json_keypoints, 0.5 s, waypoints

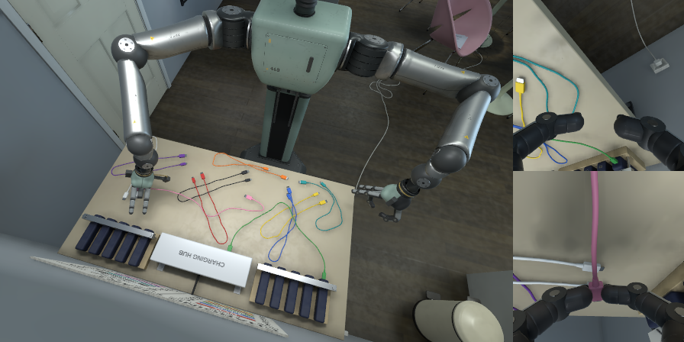R 606 -473 60, 22 -35 -91, 92 39 7, 7, tips 0 -14 129, 23 99 132, 0 10 131, -23 103 128. L 464 440 138, 20 -15 -97, 63 78 1, 25, tips 0 23 129, 23 -103 129, 0 -20 131, -23 -103 129. Base. Camera 855 44 966, -46 -8 -89, -26 96 5
{"right": {"points": [578.9, -430.6, 169.1, 593.4, -477.9, 59.0, 617.9, -467.4, 60.9], "thumb": [0.0, -14.4, 129.3], "index": [23.0, 99.4, 132.1], "middle": [0.0, 10.0, 130.8], "ring": [-23.0, 103.5, 128.4]}, "left": {"points": [440.1, 458.3, 253.9, 478.0, 457.3, 137.9, 449.6, 422.3, 137.7], "thumb": [0.0, 22.6, 128.9], "index": [23.0, -102.6, 129.2], "middle": [0.0, -20.2, 130.9], "ring": [-23.0, -102.6, 128.9]}, "base": [0.0, 0.0, 0.000]}

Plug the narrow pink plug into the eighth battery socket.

{"right": {"points": [600.6, -456.4, 170.4, 642.5, -479.9, 60.0, 651.8, -462.2, 61.6], "thumb": [0.0, 3.1, 116.5], "index": [23.0, 99.4, 132.3], "middle": [0.0, -16.1, 109.9], "ring": [-23.0, 102.9, 129.0]}, "left": {"points": [440.5, 457.9, 253.9, 478.5, 457.1, 137.9, 449.9, 421.9, 137.6], "thumb": [0.0, 22.5, 128.9], "index": [23.0, -102.8, 129.1], "middle": [0.0, -20.3, 130.8], "ring": [-23.0, -103.0, 128.5]}}
